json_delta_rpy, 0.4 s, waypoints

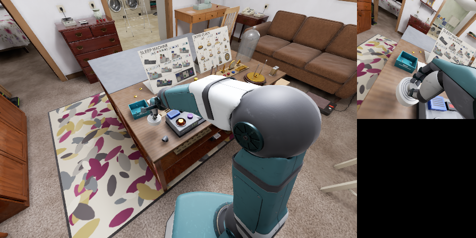R 469 364 130, -8 19 -98, 91 41 0, 15, tips 14 28 124, 23 58 125, 6 59 126. Base. Head 7 50. Camera 17 182 653, 64 8 -76, 12 -99 0

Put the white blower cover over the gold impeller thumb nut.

{"arm": {"position": {"x": 3.9, "y": -82.5, "z": 26.7}, "rotation": {"roll": -0.1, "pitch": 0.2, "yaw": -7.5}, "grip": 0.00, "thumb": {"thumb_x": 3.4, "thumb_y": 33.5, "thumb_z": -13.2}, "index": {"index_x": -2.9, "index_y": -15.9, "index_z": -6.8}, "middle": {"middle_x": -1.5, "middle_y": -18.3, "middle_z": -9.8}}, "base": {"forward": 0.1, "left": 0.0, "turn_left": 0.0}, "head": {"pan": 0.1, "tilt": 0.0}}
